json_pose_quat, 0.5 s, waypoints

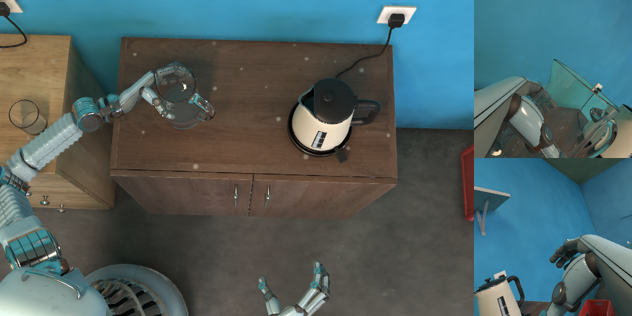R 555 -90 239, 36 83 -43, 90 -21 37, 108, tips 16 23 126, 25 155 127, 7 155 127, -11 156 122, -28 156 103. L 519 448 123, 59 -77 -24, -79 -61 0, 98, tips 16 -30 127, 25 -142 128, 7 -146 127, -11 -149 123, -27 -154 105. Camera 426 -81 1499, 11 22 -97, 90 -44 0
{"right": {"position": [0.555, -0.090, 0.239], "rotation": [0.192, -0.594, -0.600, -0.500], "gripper": 0.108, "thumb": [0.016, 0.023, 0.126], "index": [0.025, 0.155, 0.127], "middle": [0.007, 0.155, 0.127], "ring": [-0.011, 0.156, 0.122], "little": [-0.028, 0.156, 0.103]}, "left": {"position": [0.519, 0.448, 0.123], "rotation": [0.271, 0.705, -0.349, 0.555], "gripper": 0.098, "thumb": [0.016, -0.030, 0.127], "index": [0.025, -0.142, 0.128], "middle": [0.007, -0.146, 0.127], "ring": [-0.011, -0.149, 0.123], "little": [-0.027, -0.154, 0.105]}}

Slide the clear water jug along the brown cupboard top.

{"right": {"position": [0.555, -0.089, 0.239], "rotation": [0.191, -0.594, -0.600, -0.500]}, "left": {"position": [0.462, 0.455, 0.122], "rotation": [0.279, 0.703, -0.357, 0.549], "gripper": 0.083, "thumb": [0.016, -0.043, 0.128], "index": [0.024, -0.128, 0.129], "middle": [0.007, -0.137, 0.127], "ring": [-0.011, -0.147, 0.124], "little": [-0.027, -0.153, 0.105]}}
